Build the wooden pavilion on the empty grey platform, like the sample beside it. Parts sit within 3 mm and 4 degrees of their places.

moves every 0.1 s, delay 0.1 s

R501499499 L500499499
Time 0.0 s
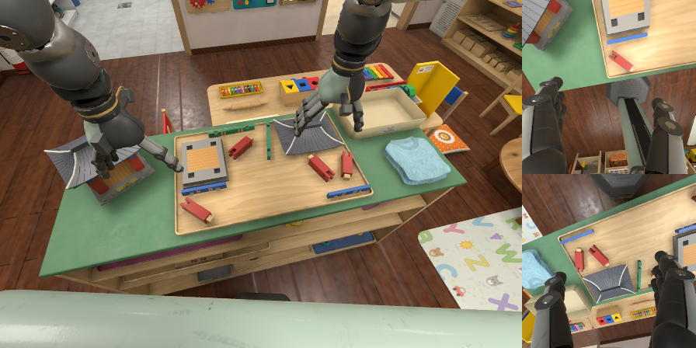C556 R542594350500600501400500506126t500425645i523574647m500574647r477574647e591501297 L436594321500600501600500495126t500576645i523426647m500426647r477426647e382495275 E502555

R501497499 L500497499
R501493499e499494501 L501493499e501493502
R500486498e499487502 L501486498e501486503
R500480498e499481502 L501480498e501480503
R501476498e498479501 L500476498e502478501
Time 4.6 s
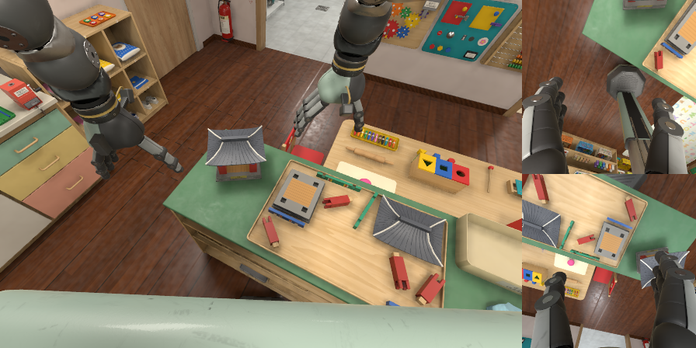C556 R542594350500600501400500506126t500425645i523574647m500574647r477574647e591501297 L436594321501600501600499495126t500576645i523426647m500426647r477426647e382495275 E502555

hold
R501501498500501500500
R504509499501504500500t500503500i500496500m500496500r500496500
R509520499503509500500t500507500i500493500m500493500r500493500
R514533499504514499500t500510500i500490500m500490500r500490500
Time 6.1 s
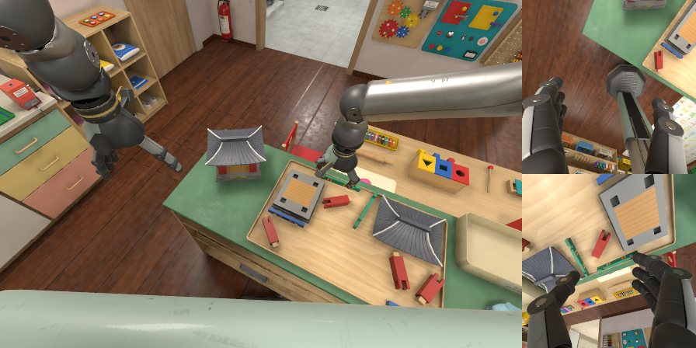C556 R564652351518598513440500580076t500448645i523541646m500541646r477541646e600540306 L436594321500600501600500495126t500576645i523426647m500426647r477426647e382495275 E502555

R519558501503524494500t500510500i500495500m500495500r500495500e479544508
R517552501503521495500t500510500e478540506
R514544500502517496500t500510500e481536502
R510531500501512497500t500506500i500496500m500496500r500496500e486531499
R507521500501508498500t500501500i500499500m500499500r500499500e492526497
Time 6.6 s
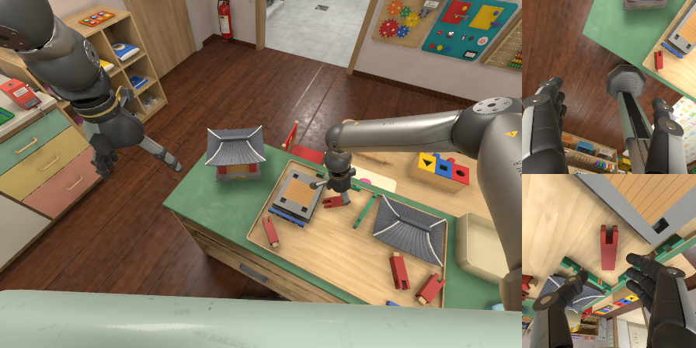C556 R574682351532595507478500597055t500461645i523533646m500533646r477533646e591563310 L436594321500600501600500495126t500576645i523426647m500426647r477426647e382495275 E502555

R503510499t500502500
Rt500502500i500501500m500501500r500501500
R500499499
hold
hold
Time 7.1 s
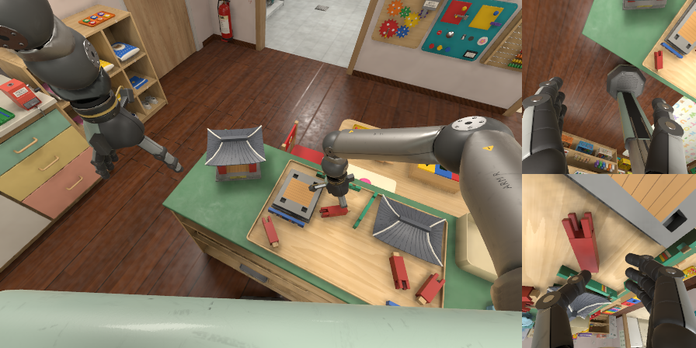C556 R576688351534594505485500599051t500464645i523532646m500532646r477532646e589569309 L436594321500600501600500495126t500576645i523426647m500426647r477426647e382495275 E502555

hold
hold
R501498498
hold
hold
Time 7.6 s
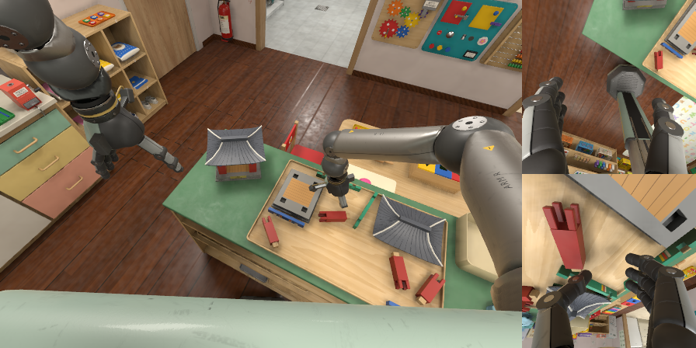C556 R576687351534594505485500599050t500465645i523532646m500532646r477532646e589569309 L436594321500600501600500495126t500576645i523426647m500426647r477426647e382495275 E502555

hold
R498499494500502500500
R497499488500504500500
R495498481500505500500
R494498476500507500500
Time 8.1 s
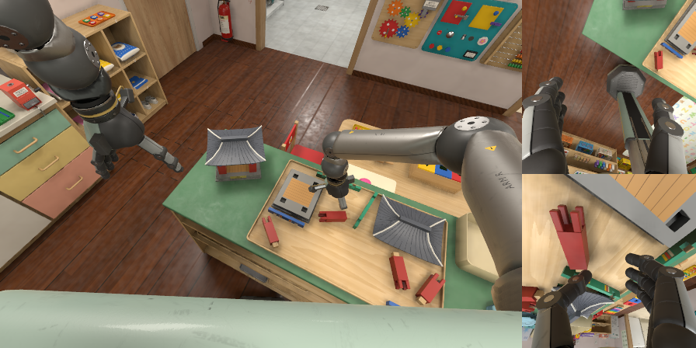C556 R576687349534594504487500599050t500465645i523532646m500532646r477532646e590569308 L436594321500600501600500495126t500576645i523426647m500426647r477426647e382495275 E502555

R493498474500508500500
R494498476500507500500
R495499482500505500500
R497499487500504500500
R499499493
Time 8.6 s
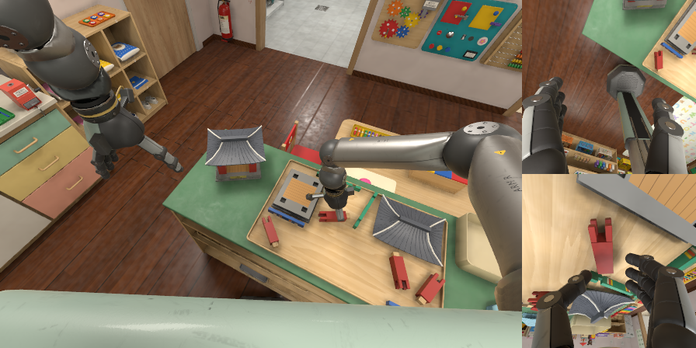C556 R572687337534594501499500600050t500465645i523532646m500532646r477532646e593571307 L436594321500600501600500495126t500576645i523426647m500426647r477426647e382495275 E502555

hold
hold
hold
R499507499
R499515499
R499520499e488511501
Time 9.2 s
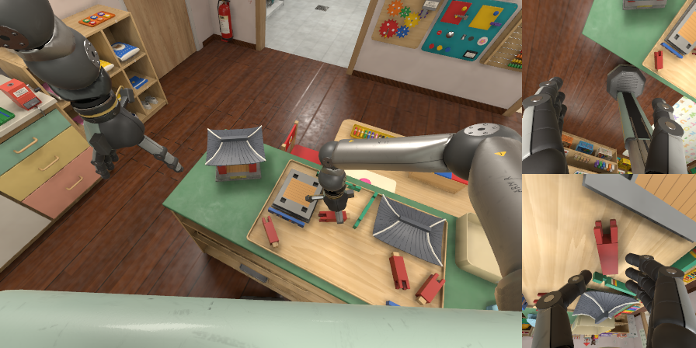C556 R571688336534594500501500600050t500465645i523532646m500532646r477532646e593572307 L436594321500600501600500495126t500576645i523426647m500426647r477426647e382495275 E502555

R500520499500500500500
R500516499
R500510499
hold
R501501499
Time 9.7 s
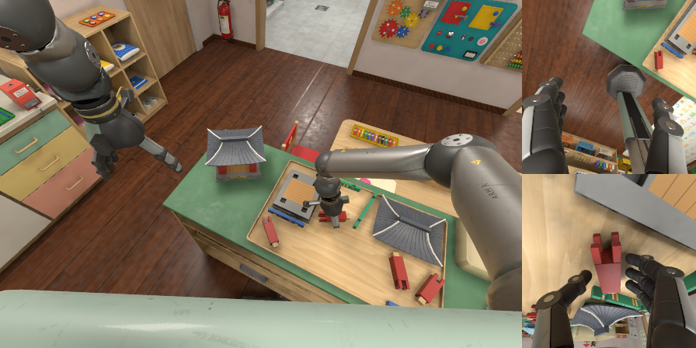C556 R571697336534594499501500600050t500465645i523532646m500532646r477532646e589577306 L436594321500600501600500495126t500576645i523426647m500426647r477426647e382495275 E502555

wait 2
Rt500502500i500498500m500498500r500498500
Rt500505500i500495500m500495500r500495500
Rt500509500i500492500m500492500r500492500
Rt500511500i500489500m500489500r500489500
Rt500503499i500499500m500499500r500499500
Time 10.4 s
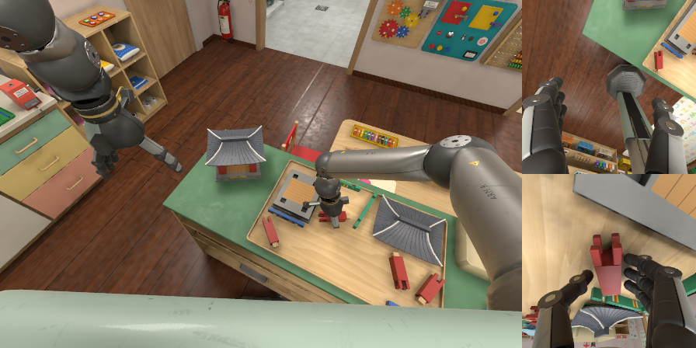C556 R571698336534594500501500600043t500468645i523529646m500529646r477529646e588578306 L436594321500600501600500495126t500576645i523426647m500426647r477426647e382495275 E502555

Rt500511497i500494499m500494499r500494499
Rt500502500i500499500m500498500r500498500
Rt500504500i500495500m500495500r500495500
Rt500504500i500498500m500498500r500498500
Rt500515495i500493498m500493498r500493498
Rt500524490i500488496m500489496r500489496
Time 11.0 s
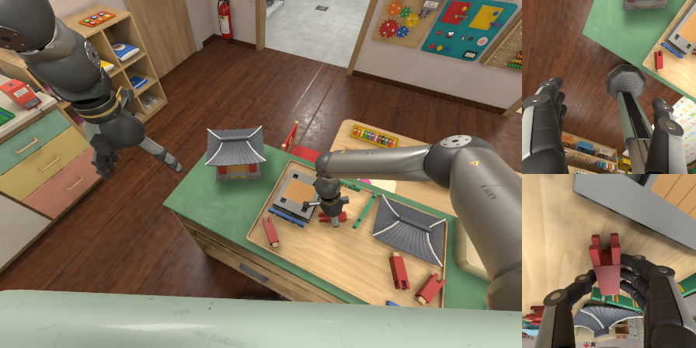C556 R571698336534594500501500600029t500476645i523522647m500522647r477522647e589578306 L436594321500600501600500495126t500576645i523426647m500426647r477426647e382495275 E502555

Rt500525489m500488496r500488496
R500498499i500486496m500486496r500486496
R500492499
R500485500500501501500
R497479504500507505500t500523491m500487496r500487496
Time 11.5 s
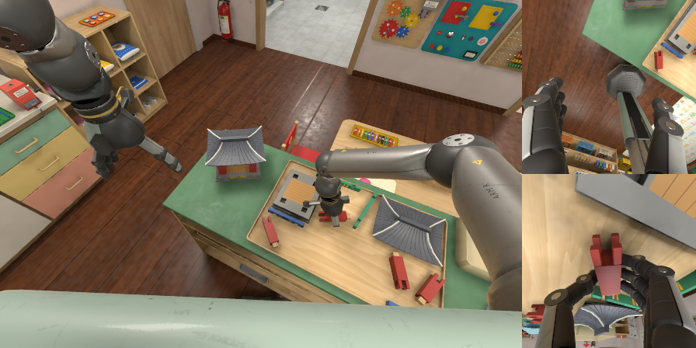C556 R571696336534594500501500600026t500478644i523522646m500522646r477522646e589577306 L436594321500600501600500495126t500576645i523426647m500426647r477426647e382495275 E502555

R492477510501514511500i500487496
R489478516503522517500t500522491
R486481520505529522500e530493487
R484485520508531523500e531498483
R482486520510532522500e533505476
